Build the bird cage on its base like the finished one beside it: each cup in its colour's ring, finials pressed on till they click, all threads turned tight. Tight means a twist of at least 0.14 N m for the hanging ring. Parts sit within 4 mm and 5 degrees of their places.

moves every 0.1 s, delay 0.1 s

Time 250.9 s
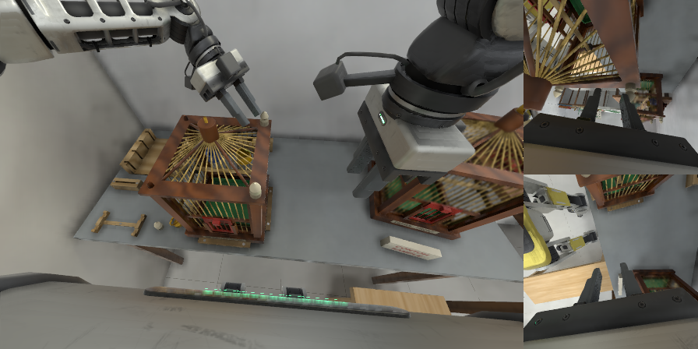C555 R536557287501600500509500600034e607499277 L494562333558571460558499582034e411514305 E504555

hold
hold
hold
L500485500
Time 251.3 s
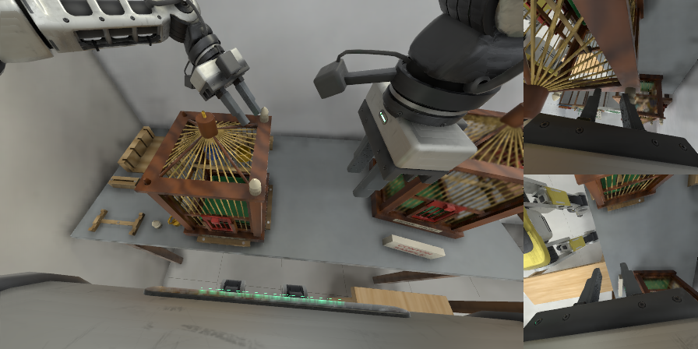C555 R536557287501600500509500600034e607500277 L494562333558571460558499582034e411515305 E504555

L500469500
L500457500
L500455500
L500463500e504482497
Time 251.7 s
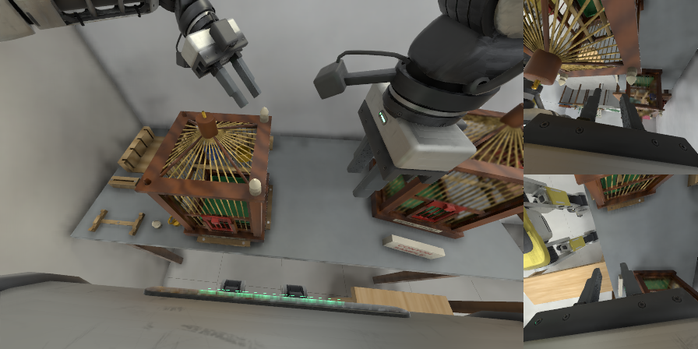C555 R536557287501600500509500600034e607500277 L494548333558571460558499582034e411511304 E504555

L500475500
L500488500
hold
hold
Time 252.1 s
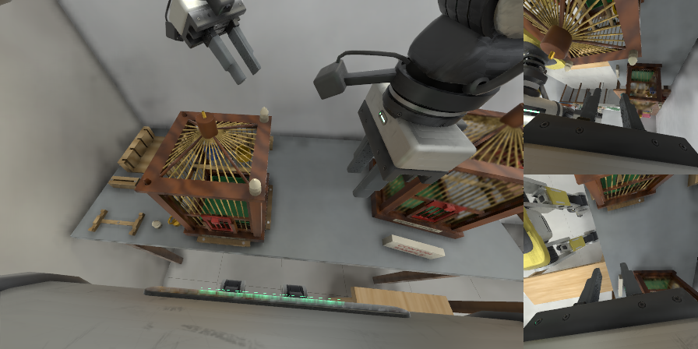C555 R536557287501600500509500600034e607500277 L494539333558571460558499582034e413505303 E504555

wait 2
L499500500
L492501500502501501500
L479501500505501504500
L463502501507502507500
L449503500510503509500e474501484
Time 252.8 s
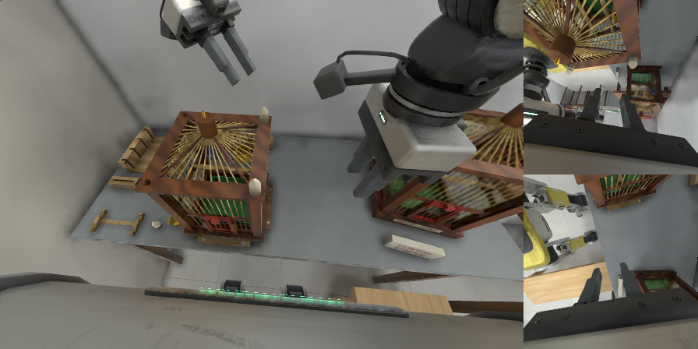C555 R536557287501600500509500600034e607500277 L490539333556574461558498581034e410505301 E504555

L438504499512503511500e468503479
L430503497513502514500e465504474
L424502495513501516500
L421503493513500518500
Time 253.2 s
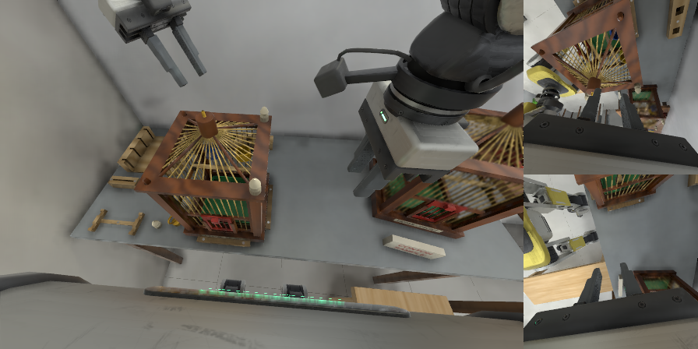C555 R536556287501600500509500600034e607500277 L464540332541587473562494578034e396505292 E504555

L422502490512499518500
L427501487510498517500
L435500486508497516500
L445499486507496514500
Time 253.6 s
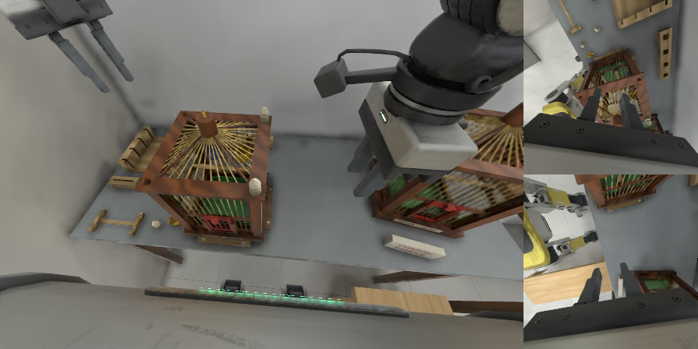C555 R536557287501600500509500600034e607500277 L431541328518598491562496578034e382509276 E504555

L458499488505496512500
L471499491503497508500
L485500495501499504500
L495500498501500502500
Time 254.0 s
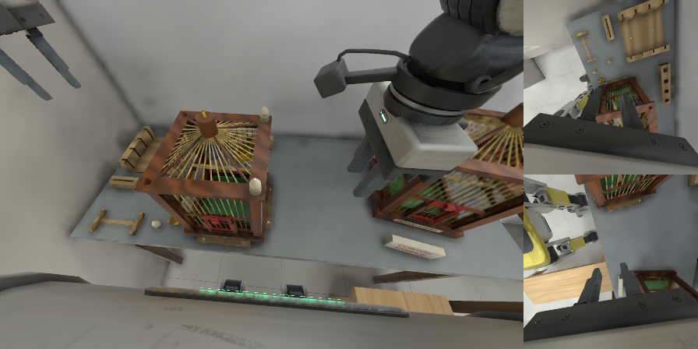C555 R536557287501600500509500600034e607500277 L412541323502600500558499582034e376513266 E504555

L500500500500500501500
hold
hold
L500517500500500500506
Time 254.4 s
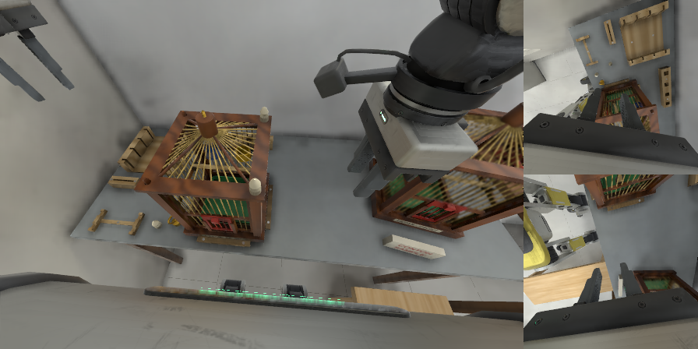C555 R536557287501600500509500600034e607500277 L411541323500600500558500582034e376513266 E504555

L500535500
L500550500
L500557500
L500560500
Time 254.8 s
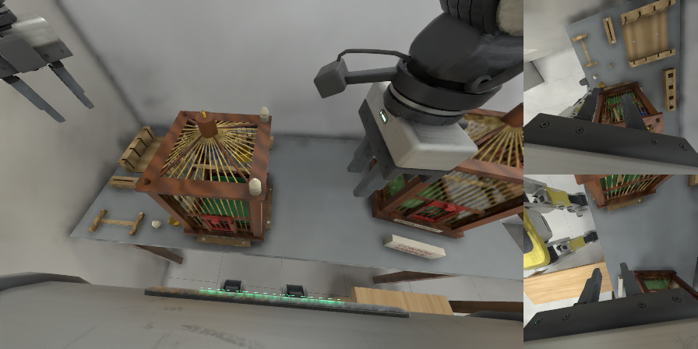C555 R536557287501600500509500600034e607500277 L411554323500600500558500582040e374517263 E504555

L500561500
L500561500
L499560500
L500560499
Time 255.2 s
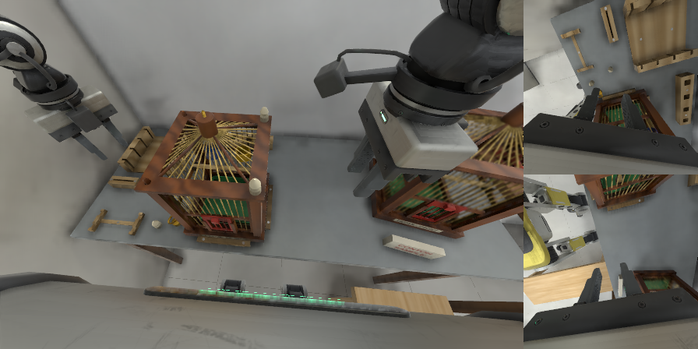C555 R536557287501600500509500600034e607500277 L411581323500600500558500582040e373524261 E504555

L500560500
L500559500e504507514
L500557500e507507517
L500548500
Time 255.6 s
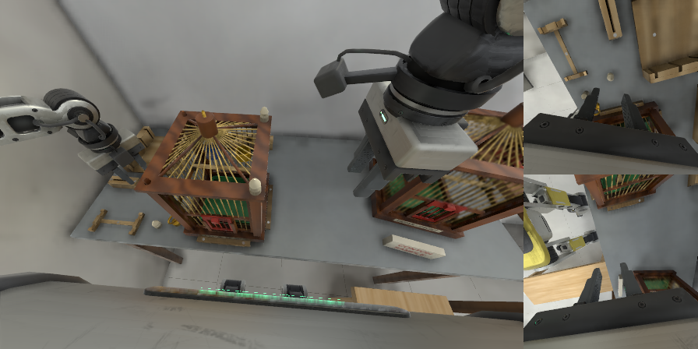C555 R536557287501600500509500600034e607500277 L411607322500600499558500582040e374528265 E504555

L500538500
L500523500
L500510500
hold
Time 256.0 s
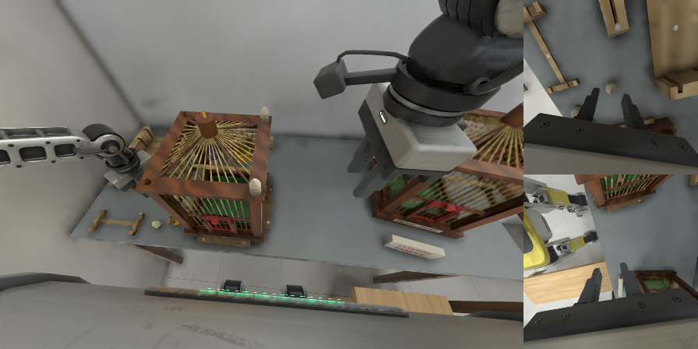C555 R536557287501600500509500600034e607500277 L411624322500600500558500582040e377531271 E504555

hold
hold
hold
L500512500
L500524500
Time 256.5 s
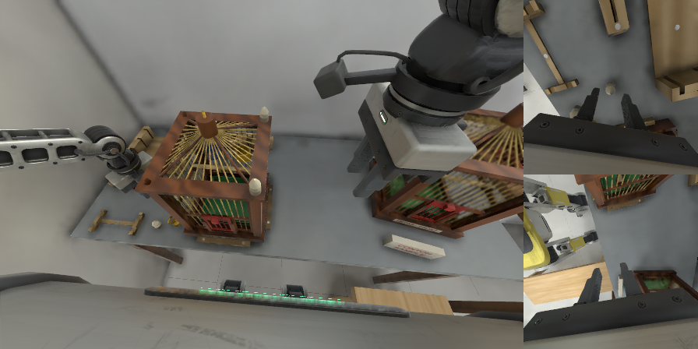C555 R536557287501600500509500600034e607500277 L411625323500600500558500582040e377532271 E504555

L501526500
L501521500
L500512499
hold
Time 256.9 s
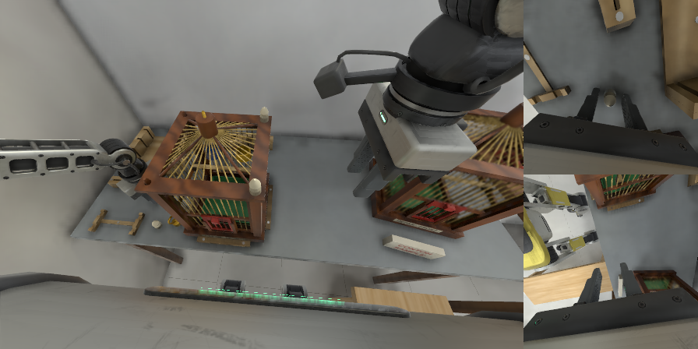C555 R536557287501600500509500600034e607500277 L411636322500600500558500582040e380535275 E504555

hold
hold
L500500501500500500460
hold
hold
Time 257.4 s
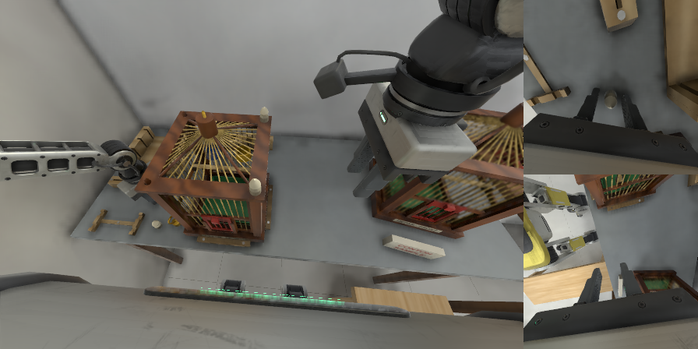C555 R536557287501600500509500600034e607500277 L411636322500600500558500582029e380536276 E504555

hold
L501491500
L501474500
L502457501
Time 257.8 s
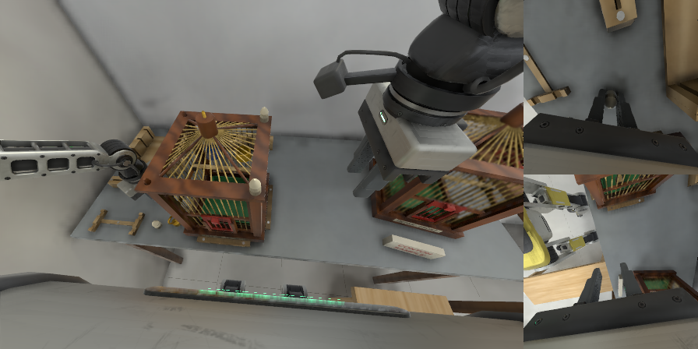C555 R536557287501600500509500600034e607500277 L411635322500600500558500582020e379535275 E504555

L505445503
L509440505e494483490
L513438506e496484495
L516439508e501485500
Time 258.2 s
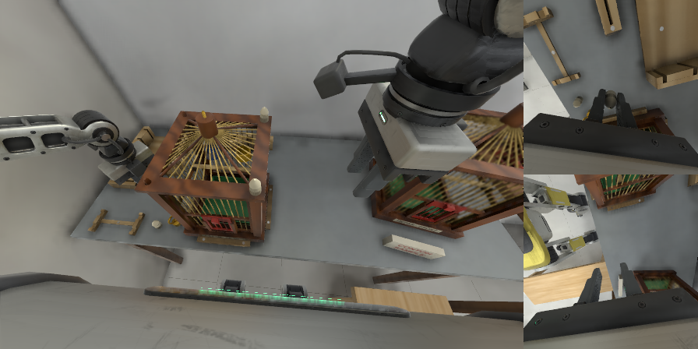C555 R536557287501600500509500600034e607500277 L413613324500600500558500582020e376529269 E504555

L518440510e504486508
L521441512e507483513
L524443513
L527445515
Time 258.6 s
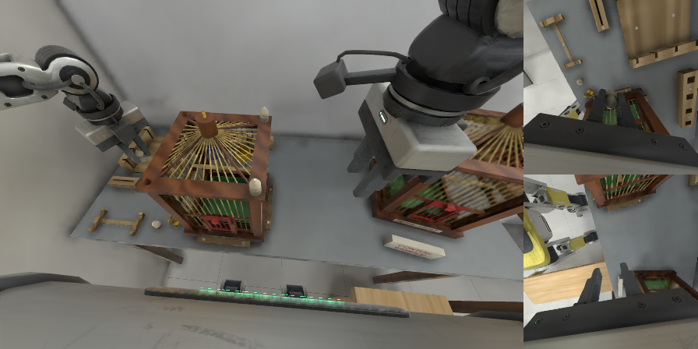C555 R536557287501600500509500600034e607500277 L421586328500600500558500582020e377522271 E504555

L530446516
L532449517
L535452519
L536460519
